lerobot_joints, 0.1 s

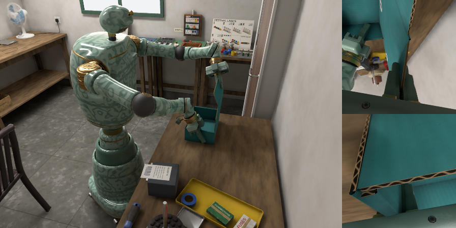R joints 94 27 -113 95 69 -72 108, 581 -129 23, 51 -3 -86, 4 100 -1, 9. L joints 83 27 -60 78 113 -75 -38, 628 38 246, 26 -72 -64, 91 -3 41, 2. Torso joints 302. Base. Camera 663 -1121 794, -21 82 -53, 97 24 0
{"right_j1.pos": 93.5, "right_j2.pos": 27.2, "right_j3.pos": -112.6, "right_j4.pos": 95.4, "right_j5.pos": 68.5, "right_j6.pos": -71.9, "right_j7.pos": 108.3, "right_grip.pos": 8, "left_j1.pos": 82.7, "left_j2.pos": 26.9, "left_j3.pos": -59.5, "left_j4.pos": 78.2, "left_j5.pos": 113.1, "left_j6.pos": -74.6, "left_j7.pos": -38.5, "left_grip.pos": 2, "t1.pos": 302.2, "forward.pos": 0.0, "left.pos": 0.0, "turn_left.pos": 0.0}

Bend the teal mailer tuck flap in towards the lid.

{"right_j1.pos": 92.9, "right_j2.pos": 27.2, "right_j3.pos": -113.0, "right_j4.pos": 96.1, "right_j5.pos": 65.3, "right_j6.pos": -72.5, "right_j7.pos": 110.9, "right_grip.pos": 0, "left_j1.pos": 73.9, "left_j2.pos": 32.8, "left_j3.pos": -57.6, "left_j4.pos": 94.3, "left_j5.pos": 89.9, "left_j6.pos": -57.0, "left_j7.pos": -44.6, "left_grip.pos": 0, "t1.pos": 302.4, "forward.pos": -0.1, "left.pos": 0.0, "turn_left.pos": 0.0}
